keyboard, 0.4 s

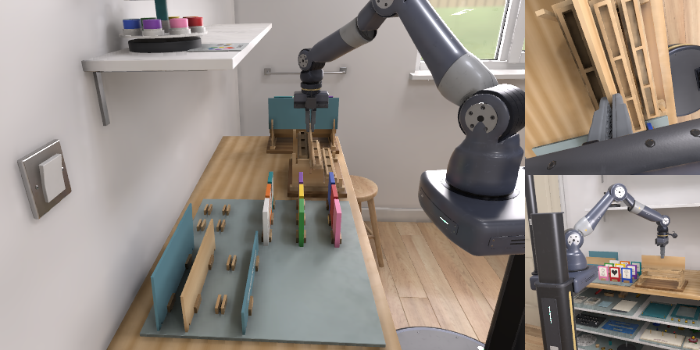R 151 395 1278, 0 100 -1, 100 0 -8, 4. Base. Camera 581, -1 40 91, 100 2 0

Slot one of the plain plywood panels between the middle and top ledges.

> a1 f9 x4
